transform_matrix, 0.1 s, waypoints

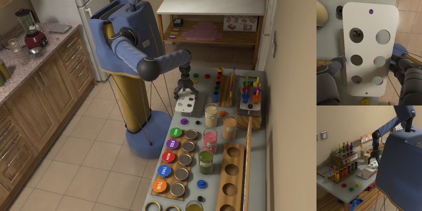R 517 -155 103, -1 0 -100, -96 -27 1, 119, tips 0 -74 177, 15 67 179, -15 67 178. Base. Camera 1220 -1433 1397, -44 59 -68, 85 51 -11
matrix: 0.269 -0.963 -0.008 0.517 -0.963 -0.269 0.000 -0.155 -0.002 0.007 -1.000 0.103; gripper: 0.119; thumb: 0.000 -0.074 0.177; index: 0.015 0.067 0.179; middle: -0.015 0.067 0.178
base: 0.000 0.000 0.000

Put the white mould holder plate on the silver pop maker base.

matrix: 0.269 -0.963 -0.007 0.521 -0.963 -0.269 0.000 -0.157 -0.002 0.007 -1.000 0.103; gripper: 0.105; thumb: 0.000 -0.046 0.178; index: 0.015 0.044 0.179; middle: -0.015 0.048 0.178
